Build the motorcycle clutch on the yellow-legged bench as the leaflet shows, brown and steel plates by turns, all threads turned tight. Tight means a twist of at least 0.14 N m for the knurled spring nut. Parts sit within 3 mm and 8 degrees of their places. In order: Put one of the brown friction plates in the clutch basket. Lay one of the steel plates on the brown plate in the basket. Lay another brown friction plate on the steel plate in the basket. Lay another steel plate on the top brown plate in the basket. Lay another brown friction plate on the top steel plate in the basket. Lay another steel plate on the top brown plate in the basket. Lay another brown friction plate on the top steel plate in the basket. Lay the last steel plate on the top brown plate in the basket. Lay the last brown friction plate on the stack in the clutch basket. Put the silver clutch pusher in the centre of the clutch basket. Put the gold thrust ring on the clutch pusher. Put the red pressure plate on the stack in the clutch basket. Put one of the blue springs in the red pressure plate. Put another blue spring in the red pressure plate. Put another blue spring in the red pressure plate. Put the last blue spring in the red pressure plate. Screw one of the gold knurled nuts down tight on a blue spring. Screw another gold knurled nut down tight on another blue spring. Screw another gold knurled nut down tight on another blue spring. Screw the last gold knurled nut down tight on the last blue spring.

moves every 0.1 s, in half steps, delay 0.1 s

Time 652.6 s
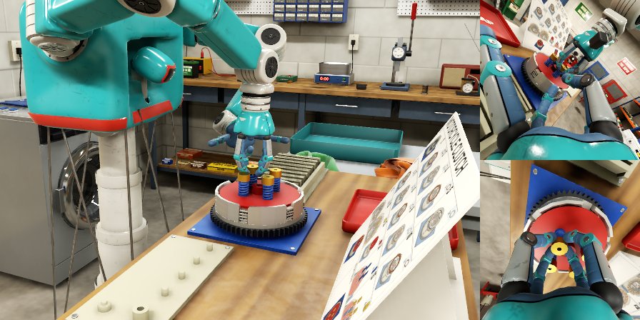C516 R509569481499600500552500415020t500483623i515500623m500516623r483500623e466479435 L508565517527500404500400500012t500513623i596500609m500487623r407500611e523509604

R496496502500610498500i487500493m500487493r514500493
R496496502500610498500t500508496i485500492m500485492r516500492
R496496502500610498500t500509495i484500491m500483491r517500491e505486512
R496496502500610500500
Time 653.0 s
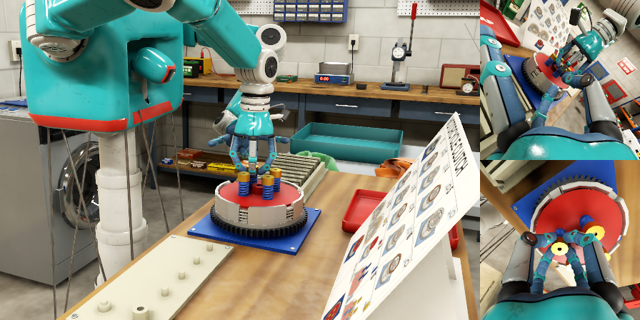C516 R509569481500600500471500404019t500484622i515500623m500516623r483500623e466476437 L508565517527500404500400500012t500513623i596500609m500487623r407500611e523509605

R498496504500610500500
R498496504500610500500i483500491
R498496504498610498500m500483491
R498496504498610498500e505480516
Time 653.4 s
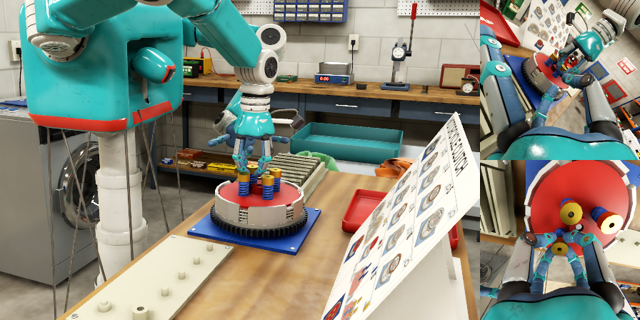C516 R509569481500600500410500456019t500484622i515500623m500516623r483500623e467474438 L508565517527500404500400500012t500513623i596500609m500487623r407500611e523509605

R498496504500610498500
R498496504500610500500
R498496504500610500500
R500496504500610498500e505480518
